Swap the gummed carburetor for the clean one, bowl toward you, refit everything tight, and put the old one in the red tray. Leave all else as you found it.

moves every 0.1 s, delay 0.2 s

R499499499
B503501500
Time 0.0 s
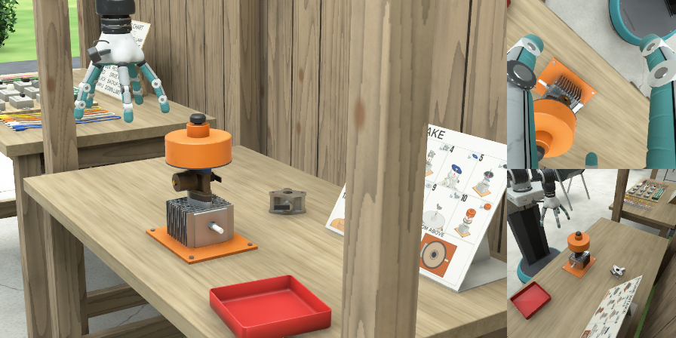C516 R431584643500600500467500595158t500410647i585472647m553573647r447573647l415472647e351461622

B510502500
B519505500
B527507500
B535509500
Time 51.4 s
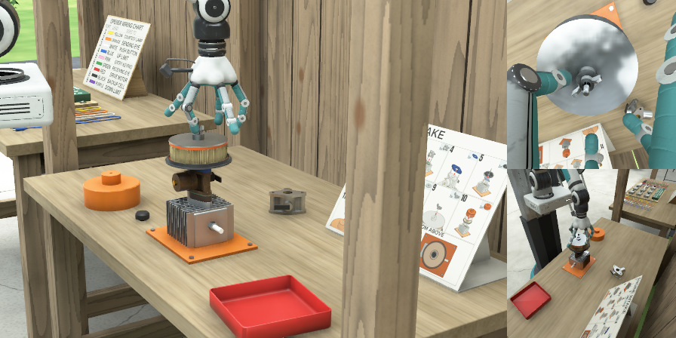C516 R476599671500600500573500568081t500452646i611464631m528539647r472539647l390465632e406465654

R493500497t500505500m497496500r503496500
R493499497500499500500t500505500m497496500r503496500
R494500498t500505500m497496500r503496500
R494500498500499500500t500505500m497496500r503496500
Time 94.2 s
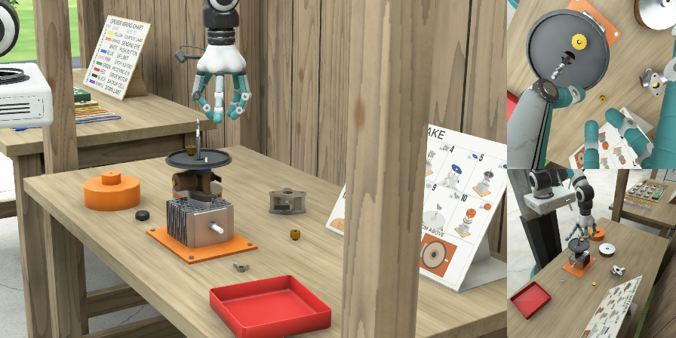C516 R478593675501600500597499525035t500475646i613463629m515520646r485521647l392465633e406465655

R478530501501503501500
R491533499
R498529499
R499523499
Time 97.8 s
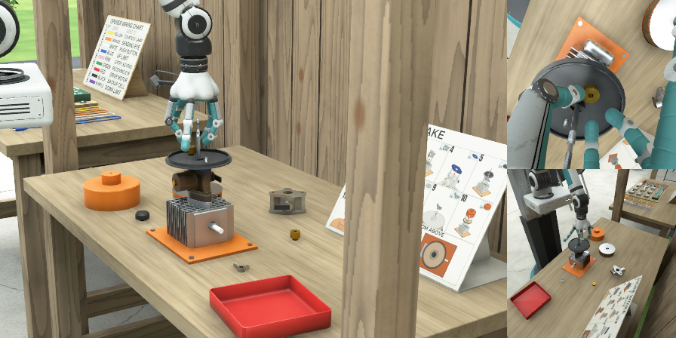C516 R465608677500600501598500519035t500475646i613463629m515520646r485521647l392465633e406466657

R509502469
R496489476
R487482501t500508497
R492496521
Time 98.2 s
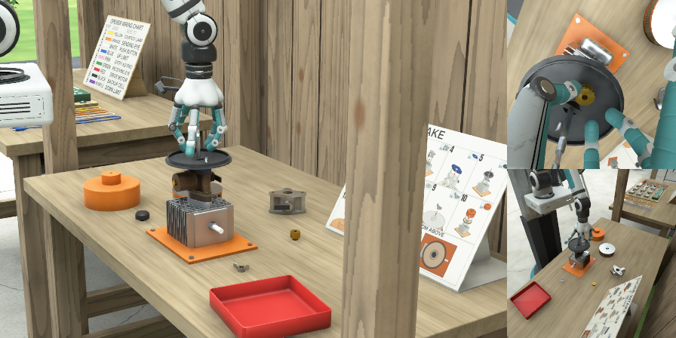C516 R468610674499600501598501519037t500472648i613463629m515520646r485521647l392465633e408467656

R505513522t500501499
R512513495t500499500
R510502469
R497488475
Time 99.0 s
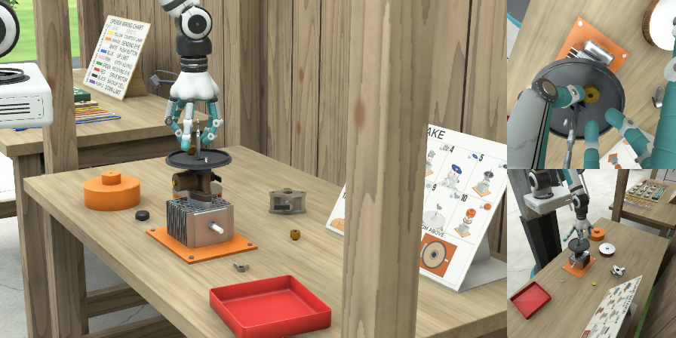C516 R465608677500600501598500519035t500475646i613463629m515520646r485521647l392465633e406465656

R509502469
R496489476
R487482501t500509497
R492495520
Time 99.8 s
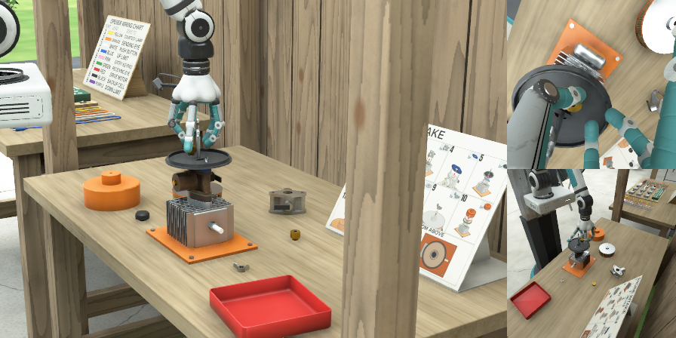C516 R468612680499600500598501519037t500472648i613463629m515520646r485521647l392465633e410468659

R487480498t500509497
R486485508t500505498
R493495505t500501499
R499499500t500499500
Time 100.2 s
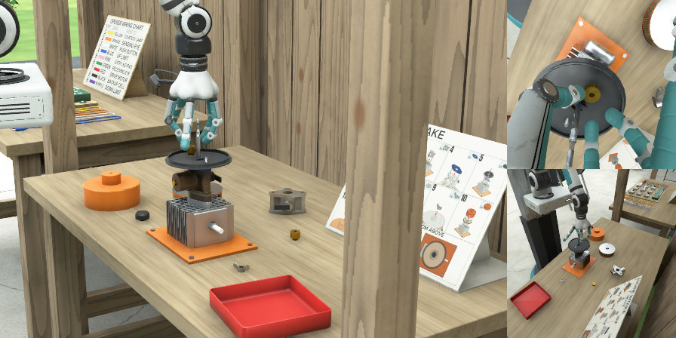C516 R464607676500600500598500519034t500475646i613463629m515520646r485521647l392465633e404465656

hold
hold
hold
R506509511
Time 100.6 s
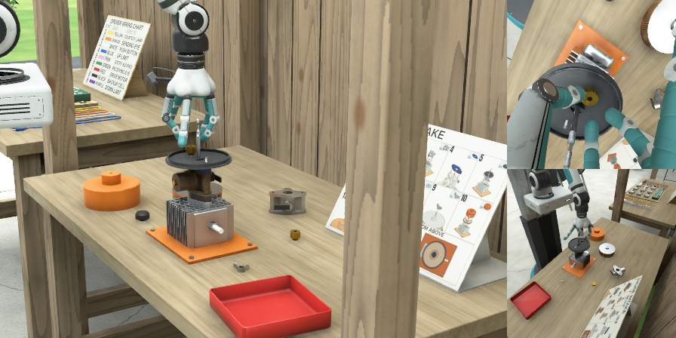C516 R464607676500600500598500520035t500474646i613463629m515520646r485521647l392465633e404464656

R512518518
R513514495
R508502470
R496489476t500505499
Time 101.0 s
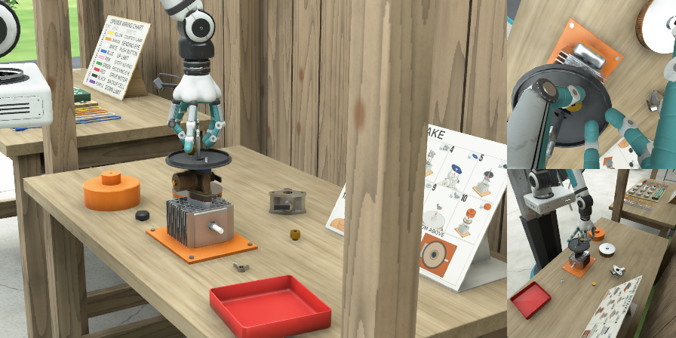C516 R468612680499600500598501519038t500470648i613463629m515520646r485521647l392465633e410468659

R487482501t500510497
R492496521
R505513523t500501500
R512513495
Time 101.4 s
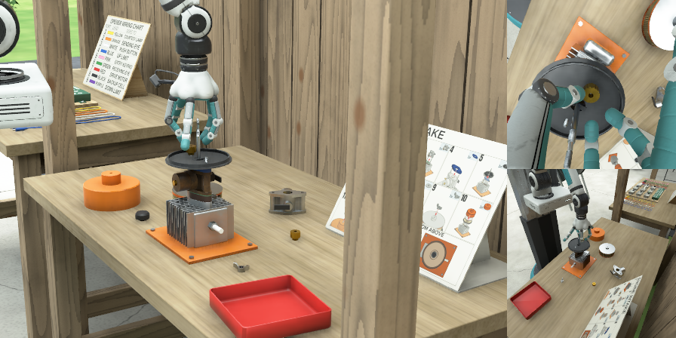C516 R465608678500600500598500519034t500475646i613463629m515520646r485521647l392465633e406466658

R509502469
R496489475t500503499
R488482500t500509497
R493495521
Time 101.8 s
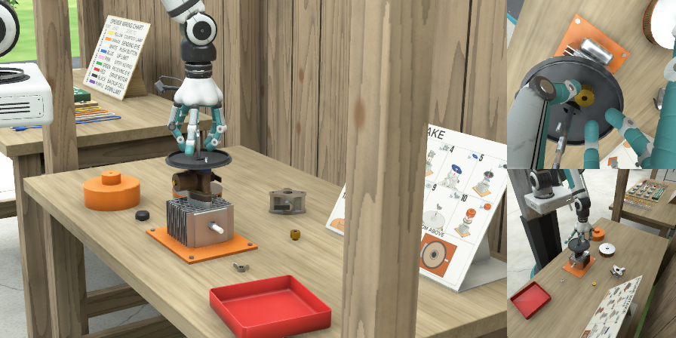C516 R468611674499600500598501519039t500469649i613463629m515520646r485521647l392465633e410468658

R505513523
R512513495t500499500
R509502469t500499500
R496489475t500503499
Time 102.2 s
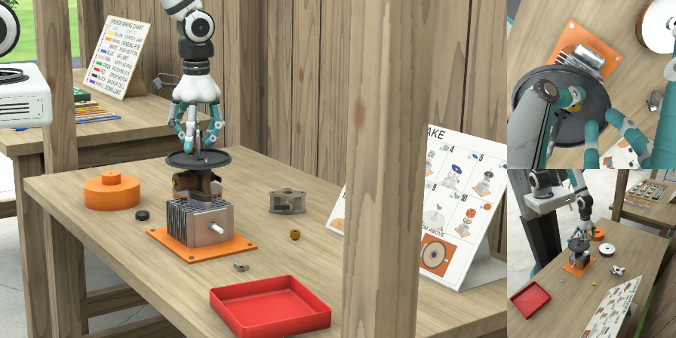C516 R467612681500600500598500520035t500475646i613463629m515520646r485521647l392465633e409467660

R488482500t500510497
R492495520
R505513522t500501500
R512513495
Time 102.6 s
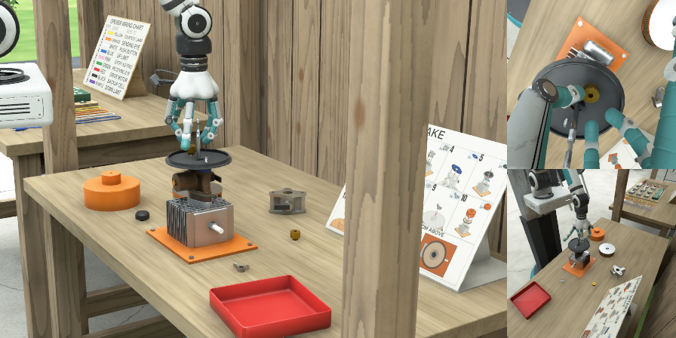C516 R465608678500600500598500519035t500475646i613463629m515520646r485521647l392465633e406466658

R509502470
R497489476
R488482500t500510497
R492495520
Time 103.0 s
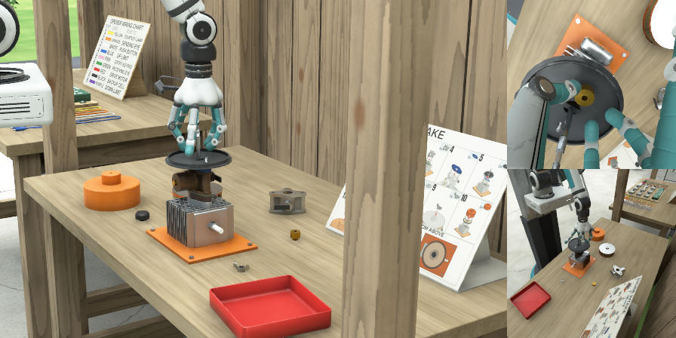C516 R468611674499600500598501519039t500469649i613463629m515520646r485521647l392465633e410468657

R505512522t500501499
R512513495t500499500
R509502469
R496489475
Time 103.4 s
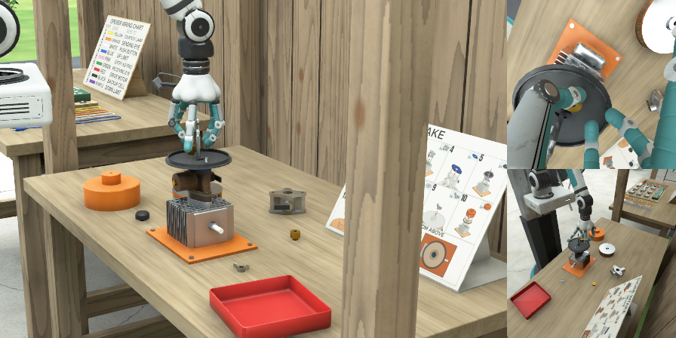C516 R468612680499600500598501519036t500472647i613463629m515520646r485521647l392465633e410468659

R488483500t500509497
R493496520
R505512522t500501500
R512513495
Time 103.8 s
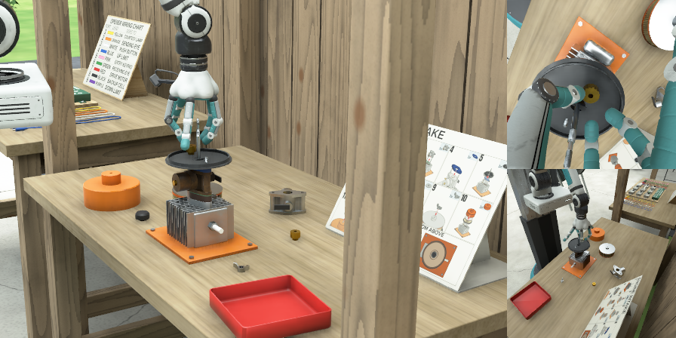C516 R465608677500600501598500519035t500474646i613463629m515520646r485521647l392465633e405465656

R509502469
R497489476
R488482501t500510497
R492496520
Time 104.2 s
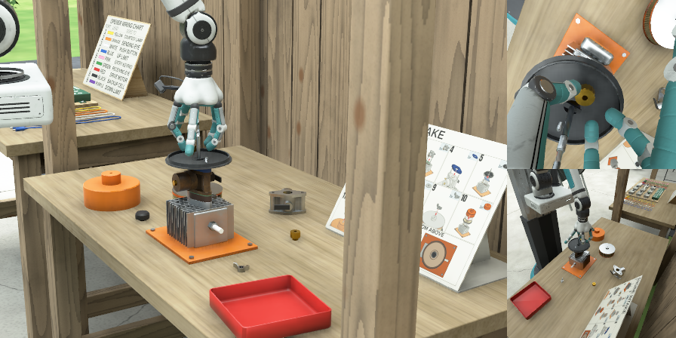C516 R468610674499600501598500519037t500472648i613463629m515520646r485521647l392465633e408467656

R505513522t500501500
R512513495t500499500
R509502469
R496489475
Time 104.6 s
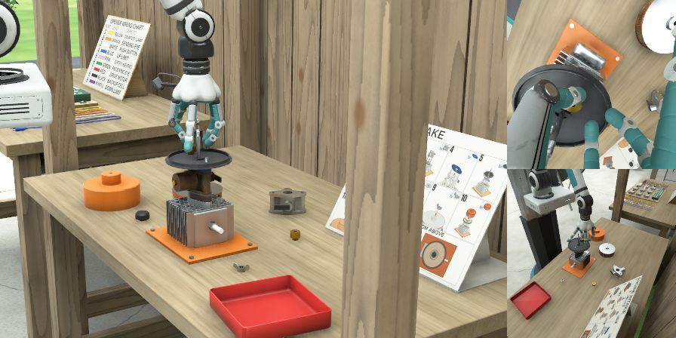C516 R468612680499600500598501519037t500472648i613463629m515520646r485521647l392465633e410468659

R488482500t500509497
R492495520
R505512522t500501500
R512513495
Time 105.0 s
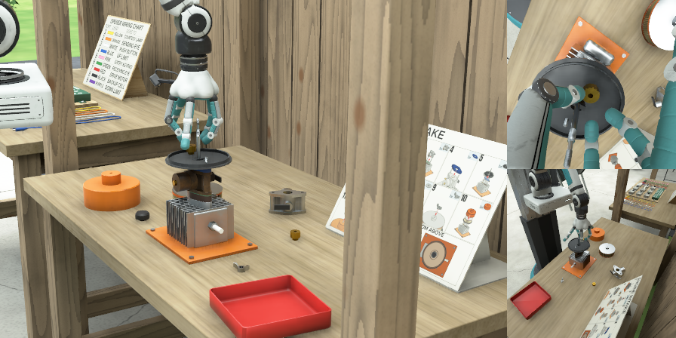C516 R465608678500600500598500519035t500475646i613463629m515520646r485521647l392465633e406466658

R510502469
R497489476
R487481499t500510497
R485485508
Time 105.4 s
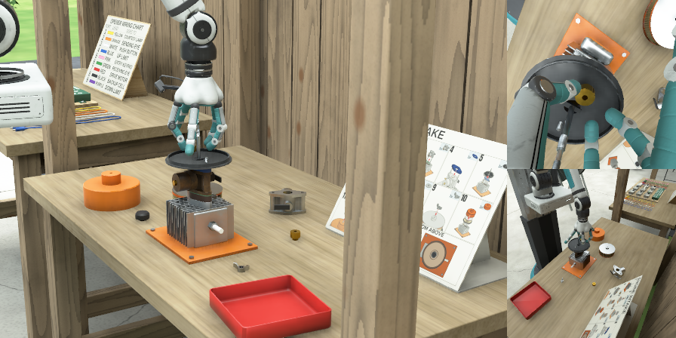C516 R468611674499600500598501519039t500469649i613463629m515520646r485521647l392465633e410468657

Rt500501499
Rt500499500
hold
hold
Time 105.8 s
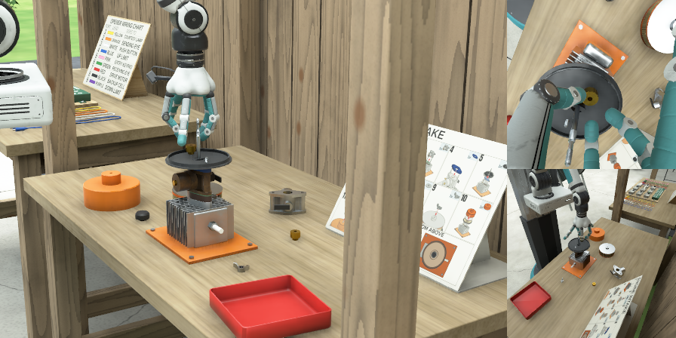C516 R464606676500600500598500520034t500476646i613463629m515520646r485521647l392465633e403464656

hold
R506509511
R512518518
R513514496
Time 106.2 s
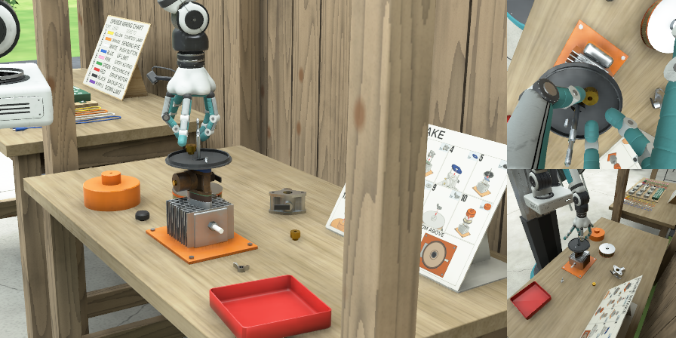C516 R465608678500600500598500520035t500475646i613463629m515520646r485521647l392465633e405466658

R508504470
R494503475
R483505498t500509497
R484503509t500503499
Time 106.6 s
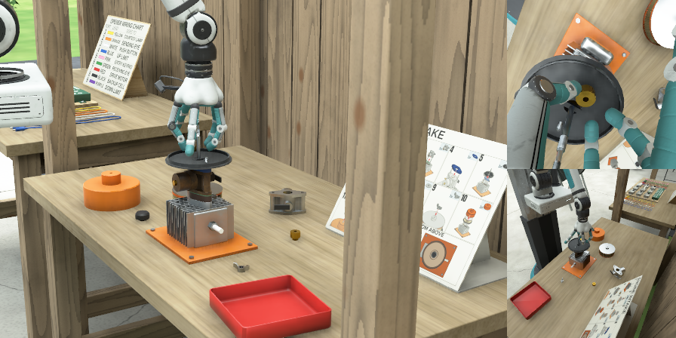C516 R467612674499600501598501519036t500472647i613463629m515520646r485521647l392465633e409467657

R493500505
hold
Rt500499500
hold
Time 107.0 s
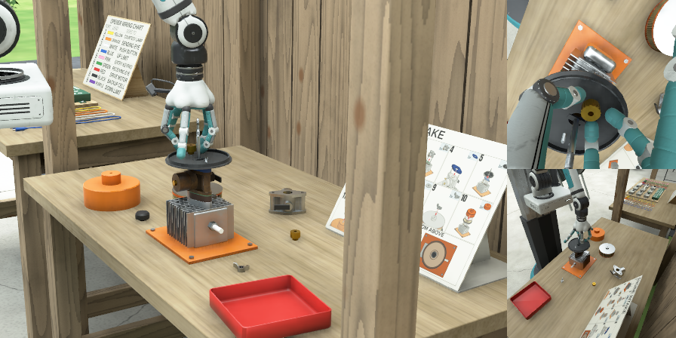C516 R463613676500600500598500520034t500475646i613463629m515520646r485521647l392465633e408467658

hold
Rt500503500m498498500r502497500
Rt500504500m497497500r503496500
Rm497497500r503496500
Rt500504500m497496500r503496500
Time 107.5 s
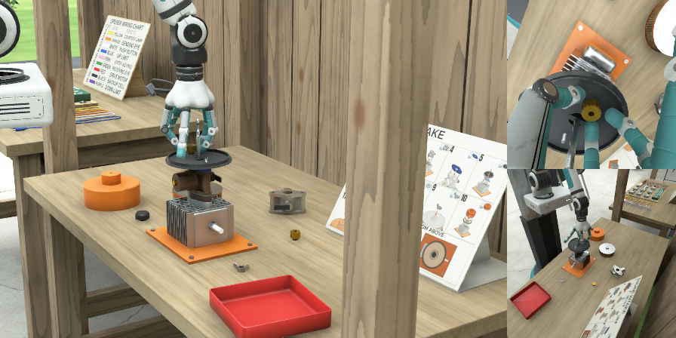C516 R463613676500600500598500520031t500477646i613463629m514519646r486519647l392465633e408467658

Rt500504500m498496500r503496500
Rt500504500m498496500r503496500
Rt500504500m497496500r503495500
Rt500504500m497496500r503495499
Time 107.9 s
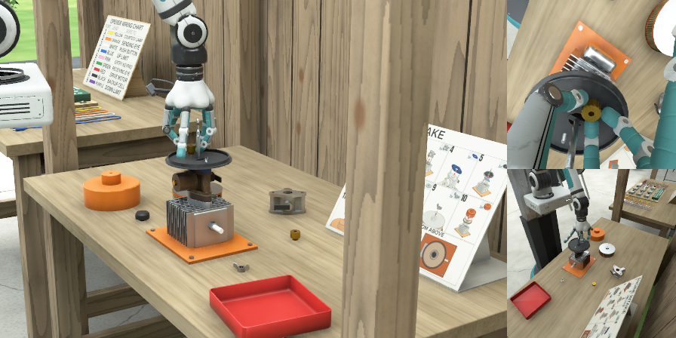C516 R463613676500600500598500520022t500481646i613463629m511516647r489515647l392465633e408467658

Rt500499500m497496500r500499499
Rt500503499m498498499r502497498
Rt500507496i496501504m497496496r505494496l498499498
Rt500511494i494502505m496494495r507492495l501500501
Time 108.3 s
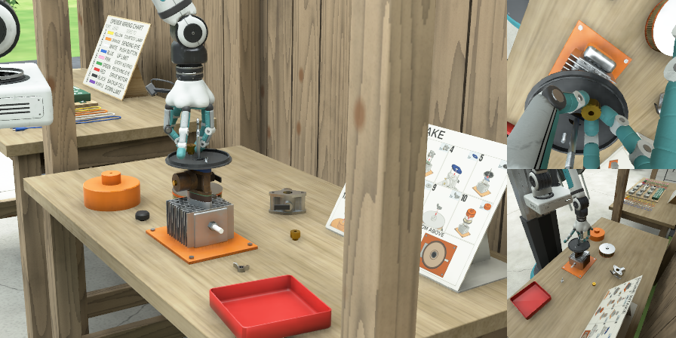C516 R463613676500600500598500520018t500481647i613463629m509513648r490514647l392465633e408467658

Rt500508496i494502505m497495496r505493496l504501504
R499498499i494502505l505502504
R499496499i494502505m496496497l505502504
R499495499i494502505l506502504
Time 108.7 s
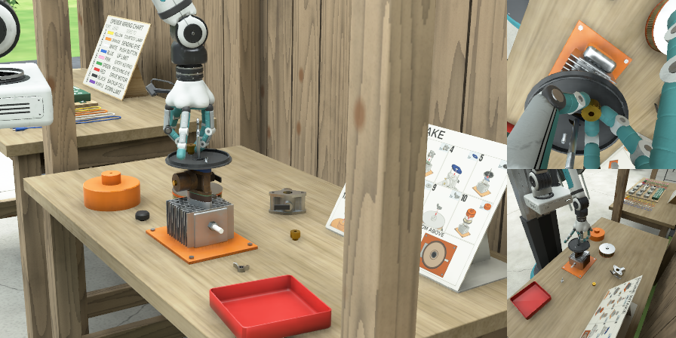C516 R463613676500600500598500520016t500483646i607465634m510512646r491513647l396466637e408467658

R499494499i494502504
R499493499i494502504
R499493499i495502503l504501502
R500494499t500508496i495502503m495495497r505492496l504501503
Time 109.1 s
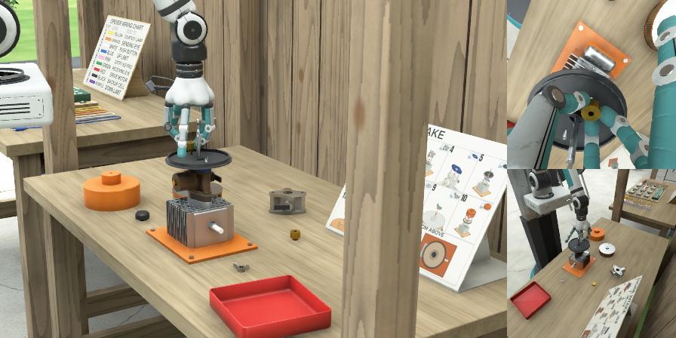C516 R463611676500600500598500520016t500483646i600467639m510513646r491513647l401468640e407466657

R500495499t500509495i495502503m495494496r505491495l505501503
Rt500510495i496501502m494493496l503501502
Ri497501502l499500499
Ri497501501l499500499
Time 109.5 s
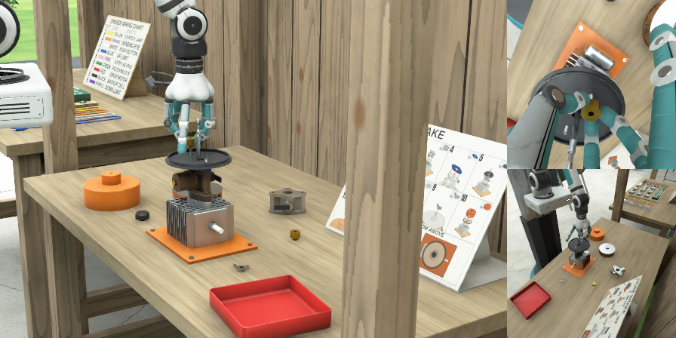C516 R463609676500600500598500520016t500483646i594470643m509512646r491513647l406469644e405465657

Rt500510494r506491494
R499493499l502500501
R499482498500499500500i498501501l503501501
R499469497500497500500
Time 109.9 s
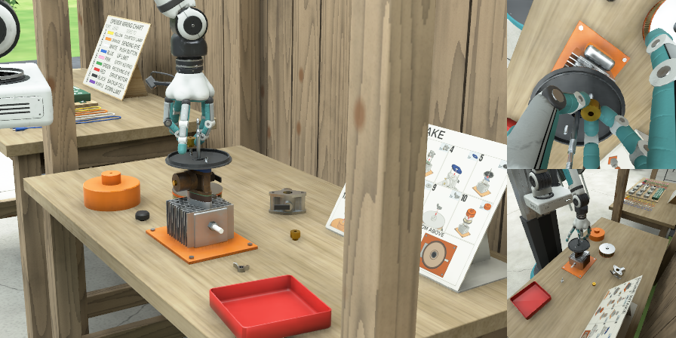C516 R463608676500600500598500520016t500483646i591471644m509512646r491513647l406469643e404465657

R499458494500494500500
R497459481500491500500t500510495r506491495l503501501
R496471462500489500500
R495493450500489500500
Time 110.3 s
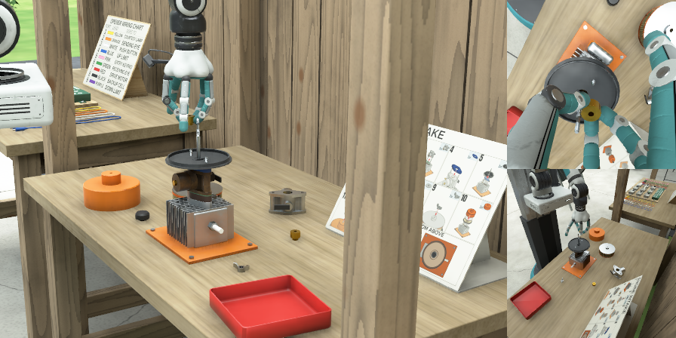C516 R463592672500600500596500528016t500483646i589471645m509512646r491513647l409470644e392459652

R495518447500489500500
R495536449499488501500
R496545452499488500500
R496549456499488500500
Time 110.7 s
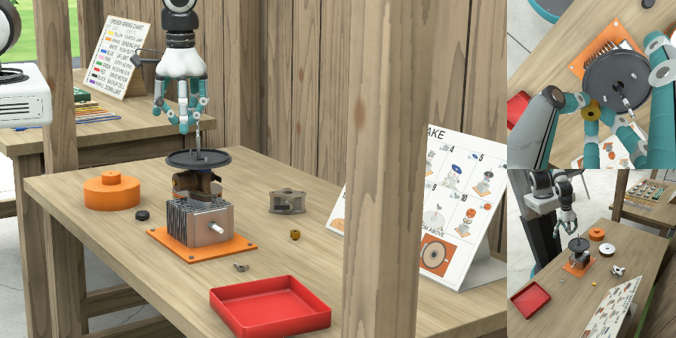C516 R461595653500600501590500543016t500483646i589471645m509512646r491513647l411471645e389459647

R495551459499488500500
R495553462499488499500
R496555465499488499500
R496555469499488500500
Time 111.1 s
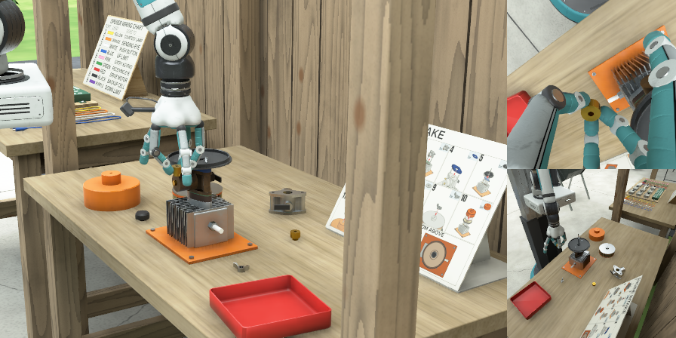C516 R459620632500600501580500560016t500483646i589471645m509512646r491513647l411471645e411468638

R496554473500489500500
R496551478500490499500
R497546484499491499500
R498539491499493499500
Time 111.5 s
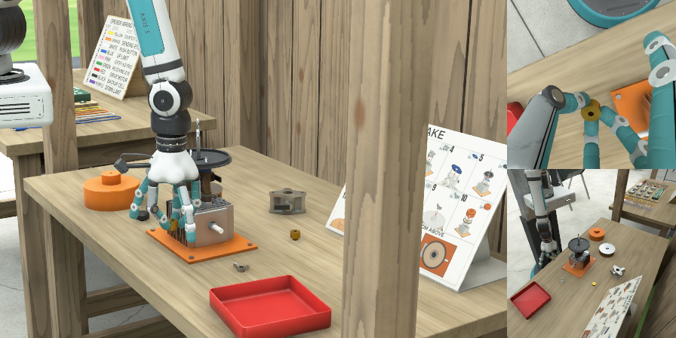C516 R457641621499600501570500572016t500483646i589471645m509512646r491513647l411471645e425479630

R499533496499496499500
R498525499499498500500
R498518500500499500500
R499511500
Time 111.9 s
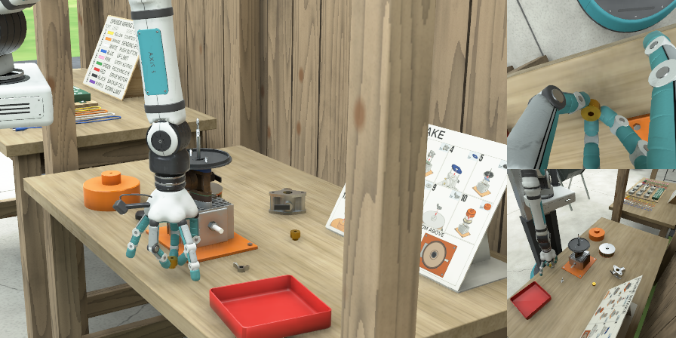C516 R457659618499600500562501578016t500483646i589471645m509512646r491513647l411471645e438496623

R499504500
hold
hold
hold
hold
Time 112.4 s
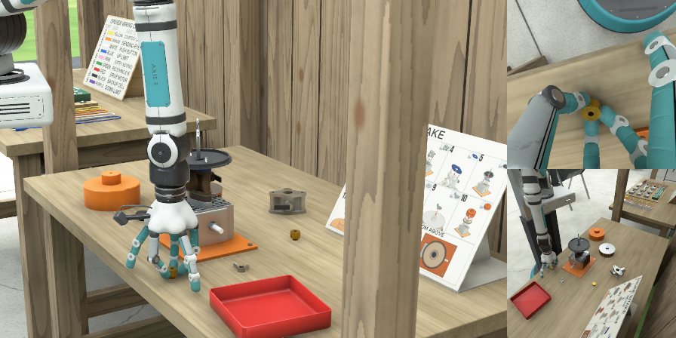C516 R457662618500600500562500578016t500483646i589471645m509512646r491513647l411471645e440499623

R499500501
hold
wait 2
Rt500505498m497497498r503495498
R499499500500501500500t500499500m500499500r500499500
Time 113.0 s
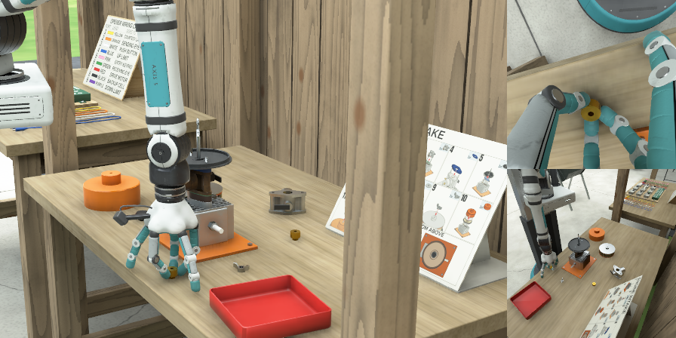C516 R457662618500600500562500578016t500483646i589471645m509512646r491513647l411471645e440499623

Rm500501500r500501500
R499499500500501500500m500501500r500501500
R499498500t500500499m500501499r499501499
R499497500500501500500t500499499m501501499r499501499
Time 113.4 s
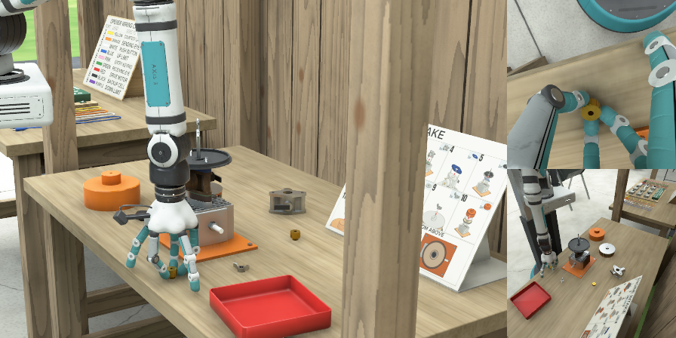C516 R457662618500600500563500578018t500481647i589471645m510513647r490513648l411471645e440499623

R499495500t500495499i502499499m503504499r497504499l498499499
R499492500t500493500i512496493m504506500r496506500l489496494
R500484500500499500500t500495501i518494489l484495491
R500476500500498500500t500498501i518494488r498503500
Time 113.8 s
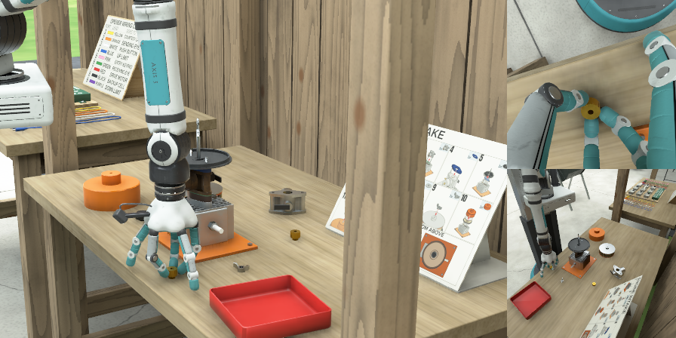C516 R457661618499600500564500577022t500480646i589471645m511514646r489515647l411471645e440498623

R500467503500495499500i512496491l488496491
R500459507500492500500i507497494l491497492
R502451513500489500500i504498496l493498494
R504446519500487500500i503499497
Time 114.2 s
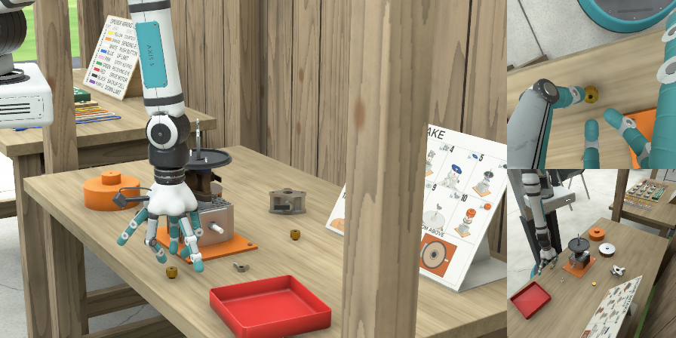C516 R457648619500600500560500580033t500475647i609465633m514519646r486520647l393465634e431485627

R504446524500486500500l498499498
R505447529500486501500i503499497
R506449533501486501500
R507451535501486500500
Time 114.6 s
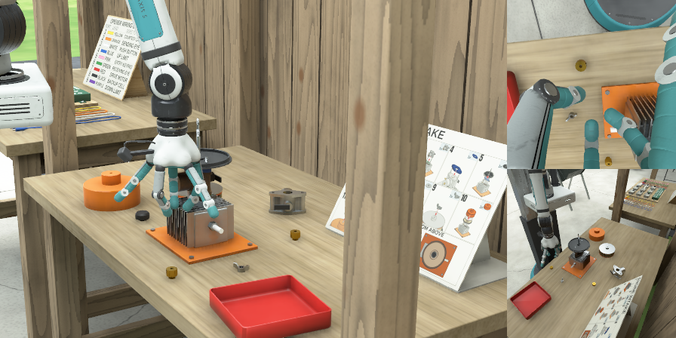C516 R459625628500600499542500591033t500475647i610464632m514519646r486520646l388464630e413469637

R508453538500486500500l499500500
R508455541500486501500
R509458543501486501500
R510463544501487500500
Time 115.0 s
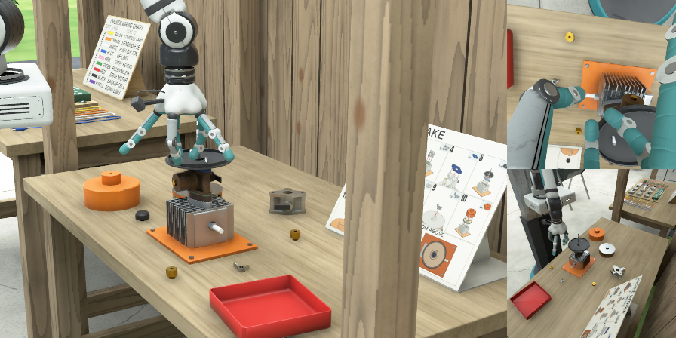C516 R462604645500600499522501598033t500475647i612464630m514519646r486520646l387463629e397461645

R510473545501487500500
R508487542501488501500
R505510525501493501500
R502530508501497500500
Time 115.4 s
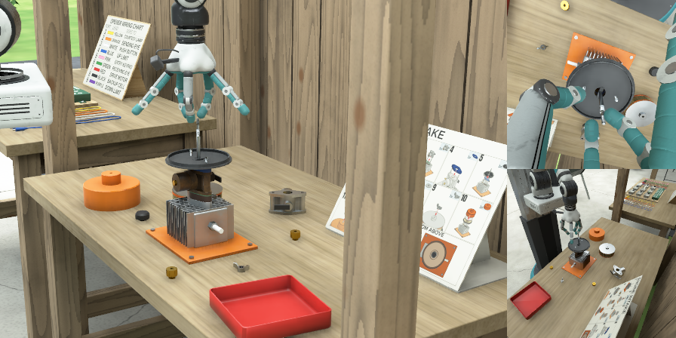C516 R467590664500600499502501600033t500475647i612463630m514519646r486520646l387463629e393460650

R500534500
R500528498
R499520498
R499515499
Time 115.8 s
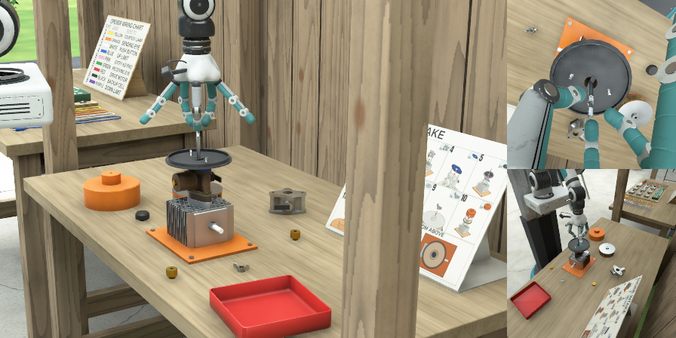C516 R468601669499600500497500600033t500475647i612463630m514519646r486520646l387463629e403464653

R499508499
hold
hold
hold
